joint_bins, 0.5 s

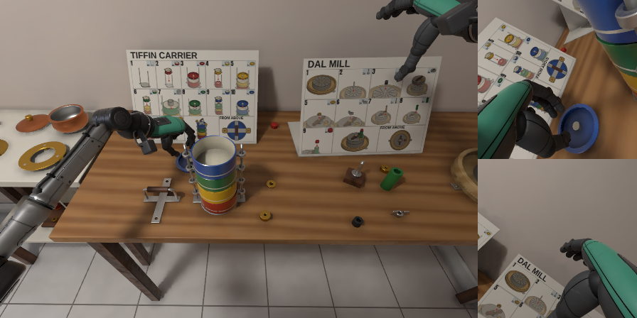R joints 55 74 -34 115 54 -46 34, 578 -295 379, 56 10 -82, 81 14 57, 96, tips 15 -19 120, 21 113 120, 3 113 122, -12 114 118, -26 105 102. L joints 38 31 -28 83 61 -58 -32, 602 165 82, 18 -9 -98, -67 72 -19, 29, tips 15 -25 124, 24 -69 125, 6 -69 126, -10 -40 66, -21 -39 60. Torso joints 305. Base. Head 0 42. Camera 112 0 542, 70 0 -72, 0 -100 0

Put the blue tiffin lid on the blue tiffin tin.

128 128 128 128 128 128 128 255 128 128 128 128 128 128 128 128 128 128 128 128 128 128 128 133 121 123 116 131 127 116 76 128 128 128 128 128 128 128 128 128 128 128 128 128 128 128 128 128 128 128 128 128
